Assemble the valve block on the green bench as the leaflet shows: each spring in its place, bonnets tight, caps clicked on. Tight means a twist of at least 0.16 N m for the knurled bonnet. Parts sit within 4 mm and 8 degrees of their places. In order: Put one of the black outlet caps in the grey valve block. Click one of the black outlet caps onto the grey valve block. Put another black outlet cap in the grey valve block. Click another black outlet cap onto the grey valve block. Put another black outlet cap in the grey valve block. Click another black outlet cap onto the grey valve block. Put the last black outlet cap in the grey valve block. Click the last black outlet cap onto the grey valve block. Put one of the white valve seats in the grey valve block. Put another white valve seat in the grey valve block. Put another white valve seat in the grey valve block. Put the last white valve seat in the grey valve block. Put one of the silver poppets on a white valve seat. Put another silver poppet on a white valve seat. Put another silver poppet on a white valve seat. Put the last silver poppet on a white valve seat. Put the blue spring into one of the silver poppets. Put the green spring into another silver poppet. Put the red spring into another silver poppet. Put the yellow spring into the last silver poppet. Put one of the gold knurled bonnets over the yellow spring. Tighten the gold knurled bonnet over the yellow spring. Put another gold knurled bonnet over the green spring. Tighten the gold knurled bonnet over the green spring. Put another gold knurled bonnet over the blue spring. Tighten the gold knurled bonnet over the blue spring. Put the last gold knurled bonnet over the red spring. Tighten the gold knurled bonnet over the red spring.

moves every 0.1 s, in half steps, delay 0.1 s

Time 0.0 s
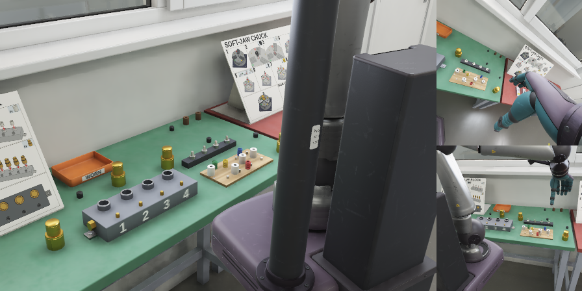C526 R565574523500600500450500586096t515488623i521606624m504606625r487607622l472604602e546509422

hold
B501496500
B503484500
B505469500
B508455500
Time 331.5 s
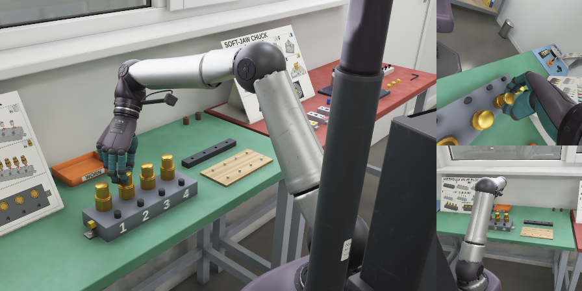C526 R450637482501600500463501407022t514528624i524564625m506564625r490540563l479539557e524562458

R504498500500638502500r500500497l500500498
R504498500502638502500r500500497l500500498
R504498500502630502500
R504496500502622502500r500501498l500501498
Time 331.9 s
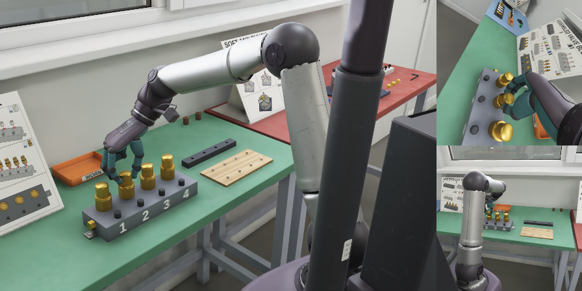C526 R450637482501600500407501462022t514528624i524564625m506565625r490540560l479539554e535550443

R504498500502610502500
R504498498502596500500
R504498498502586500500i499494499r499501499l500501499
R504498498502580500500
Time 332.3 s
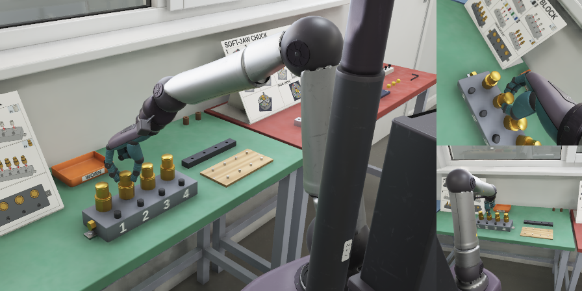C526 R450637482501600499404501528022t515528624i524565625m506565625r490540558l479540552e540546429

R502498498502580500500
R502498498502580500500t502510498i499493498m499493498r500501499l500501499
R502498500502580500500
R502498500502590500500e442518436
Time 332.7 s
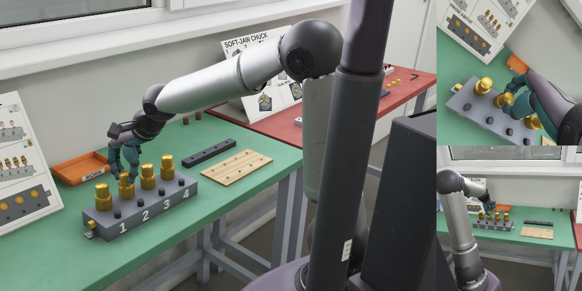C526 R450637482500600499428501569021t515529624i524565625m506565625r490541557l478541551e537546420

R502498500502606498500r500502499
R502496500502620498500
R502496500502630498500
R502496500502634498500
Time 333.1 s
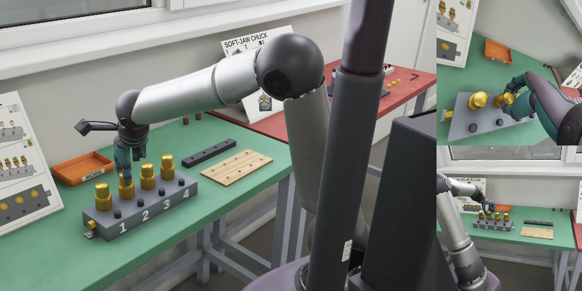C526 R450637482500600499478501598021t515528624i524565625m506564625r490543556l478542551e526550409

R502498500502636498500
R502498498502636498500t501512497m501496499
R502498498500638498500
R502498500500638498500
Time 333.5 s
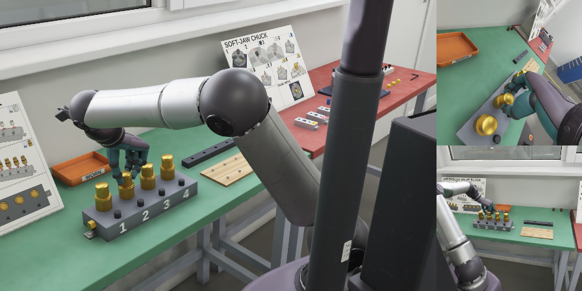C526 R450637482499600500554500584021t515527625i524564625m506564626r490543556l478542550e506562404

R502498500498638498500
R504498500498612498500
R504498500498568498500t503512497m499494498
hold
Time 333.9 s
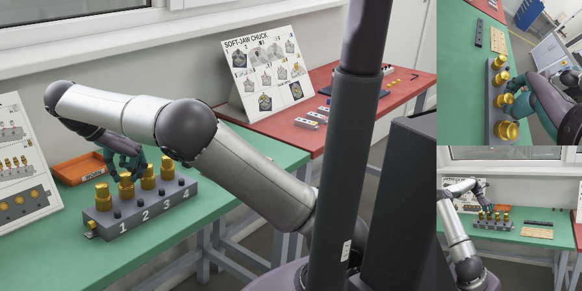C526 R450637482500600501598500520021t514528624i524564625m507564626r490543556l478542550e490577415

R504498498498508500500
hold
hold
R504498500500486500500t502509498i499496499m500497498
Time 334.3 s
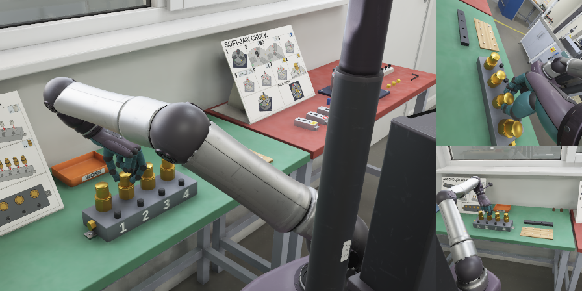C526 R450637482500600500600500508021t515527624i524564625m506563626r490543556l478542550e488579418

R504498500500466500500t501503499i500499499m500499499
R502498500500430502500t500499500i500501500m500501500
R502498500500398502500t499497500i500503500m500503500
R502498498500376500500t499496500i500505500m500505500
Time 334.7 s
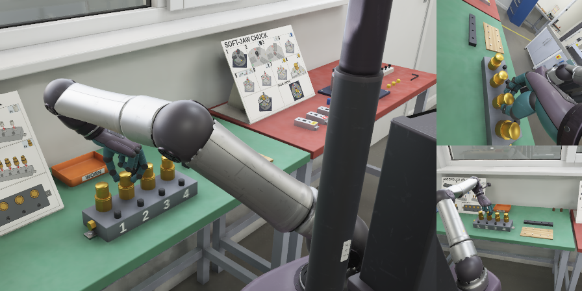C526 R450637482500600500597500525023t516526625i524564625m506564626r490543556l478542550e490576414

R502498498502366500500t499496500i500505501m500507500r500498504l500499504
R502498498502364500500t500499500m500504500l500499503
R502498498502364500500r500498507l501498505
R502498498502364500500m501500500r500499504l500499502
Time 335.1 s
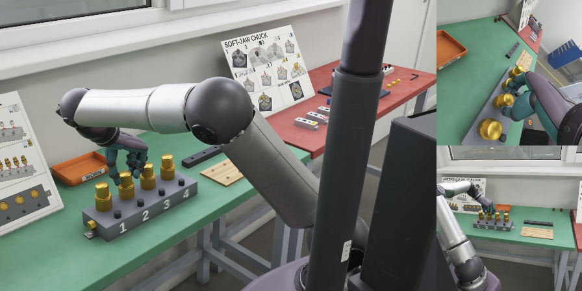C526 R450637482500600499554501584034t515522625i524570626m506571626r490542559l478541553e506562405

R500498496500364500500t500501500r500500504l500500502
R500498496500372502500r500500502l500500502
R502498496500382502500r500500502
R502498498502394504500r500500502
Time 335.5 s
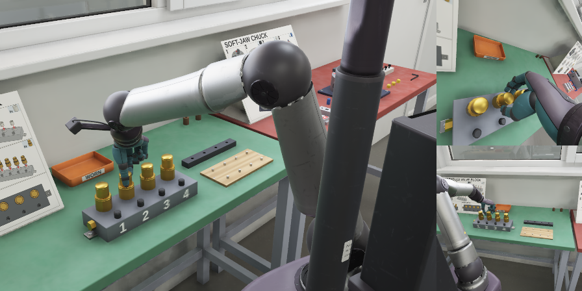C526 R450637482501600499478501598033t515523625i524570626m507571626r490541564l478540556e526550410

R502496500502404504500l500500502
R502496502500414502500r500499501
R502494502500418502500l501500501
R502496502500420502500
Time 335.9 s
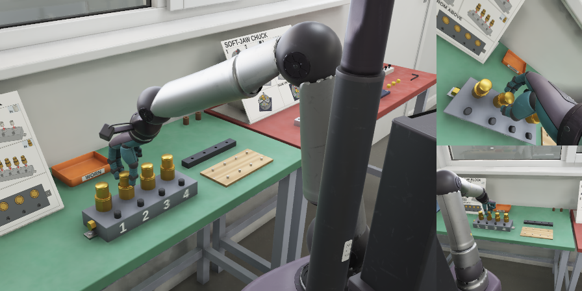C526 R450637482501600500427501568033t515523625i524570626m507571626r490541566l478540559e537546420

R502494502500418504500l501499501
R500496500498418504500
R500496500498404502500
R500496500498386502500e476524580
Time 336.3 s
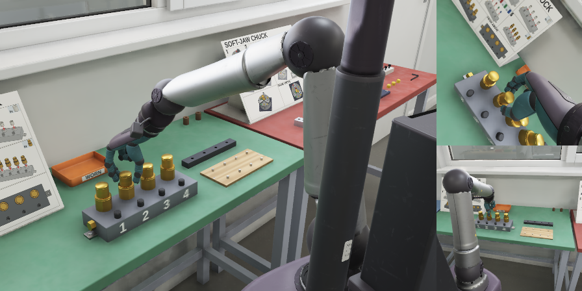C526 R451637482502600501404501527033t515523625i524570626m507571626r490540566l479539560e540546429

R500496500498372504500
R500496500496366504500
R500496500496364502500
R502496502496364502500
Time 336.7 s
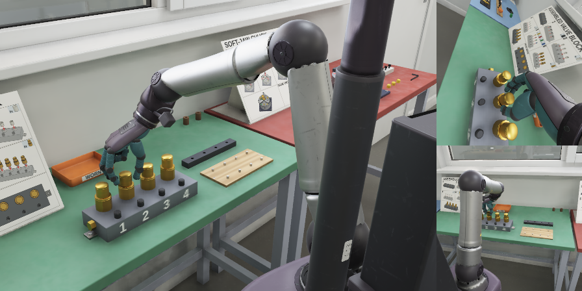C526 R450637482501600501409501459033t515523625i524570626m507571626r490540566l479539560e535551443

R504498500498364500500
R504498502498364500500e420580572
R504498500498364500500
R502498500498366498500
